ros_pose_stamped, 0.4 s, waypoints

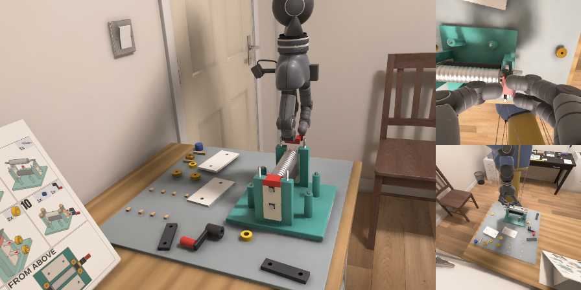R 664 -107 140, 0 0 -100, -38 -93 0, 8, tips 0 -19 159, 15 5 158, -15 18 162. Camera 777 612 429, 7 -92 -38, -100 -4 -8
pose: {position: {x: 0.6637, y: -0.1069, z: 0.1400}, orientation: {x: -0.981, y: 0.193, z: 0.001, w: 0.001}}
gripper: {position: 0.0082}
thumb: {thumb_x: 0.0000, thumb_y: -0.0191, thumb_z: 0.1592}
index: {index_x: 0.0152, index_y: 0.0050, index_z: 0.1579}
middle: {middle_x: -0.0152, middle_y: 0.0182, middle_z: 0.1616}

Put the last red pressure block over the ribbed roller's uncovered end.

pose: {position: {x: 0.6660, y: -0.1045, z: 0.1250}, orientation: {x: -0.981, y: 0.196, z: -0.003, w: -0.006}}
gripper: {position: 0.0000}
thumb: {thumb_x: 0.0000, thumb_y: -0.0129, thumb_z: 0.1559}
index: {index_x: 0.0152, index_y: 0.0054, index_z: 0.1577}
middle: {middle_x: -0.0152, middle_y: 0.0083, middle_z: 0.1560}
